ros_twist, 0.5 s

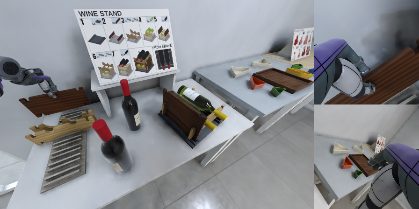R 388 -440 395, 32 -22 -92, 76 -52 39, 96, tips 15 -12 123, 21 106 124, 4 106 125, -13 107 122. L 595 522 185, 1 0 -100, -93 -38 -1, 7, tips 15 -34 125, 21 -56 126, 4 -56 125, -12 -55 121. Base. Head 0 43. Camera 172 0 513, 73 0 -68, 0 -100 0

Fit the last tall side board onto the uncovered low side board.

right_twist: {linear: {x: 0.000, y: 0.000, z: 0.000}, angular: {x: 0.00, y: 0.00, z: 0.00}}
right_gripper: {position: 0.096}
right_thumb: {thumb_x: 0.000, thumb_y: 0.000, thumb_z: 0.000}
right_index: {index_x: 0.000, index_y: 0.000, index_z: 0.000}
right_middle: {middle_x: 0.000, middle_y: 0.000, middle_z: 0.000}
right_ring: {ring_x: 0.000, ring_y: 0.000, ring_z: 0.000}
left_twist: {linear: {x: -0.139, y: -0.124, z: 0.088}, angular: {x: 0.00, y: 0.00, z: -0.42}}
left_gripper: {position: 0.000}
left_thumb: {thumb_x: -0.002, thumb_y: 0.001, thumb_z: 0.000}
left_index: {index_x: 0.000, index_y: 0.000, index_z: 0.000}
left_middle: {middle_x: 0.000, middle_y: 0.000, middle_z: 0.000}
left_ring: {ring_x: 0.000, ring_y: 0.000, ring_z: 0.000}
cmd_vel: {linear: {x: 0.000, y: 0.000}, angular: {z: 0.000}}
head: {pan: 0.00, tilt: 0.00}
